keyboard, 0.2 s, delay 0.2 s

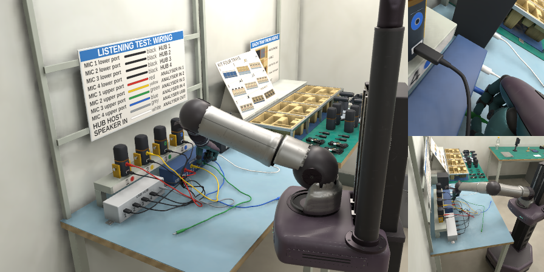R -34 701 1524, -18 98 2, 59 9 80, 0, tips 16 36 106, 19 53 108, 7 45 63, -10 43 56, -22 42 50. Base. Camera 729, -2 35 94, 100 4 0

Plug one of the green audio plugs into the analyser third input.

> d3 f1 s2 thumb -1 -2 2 index -1 2 1
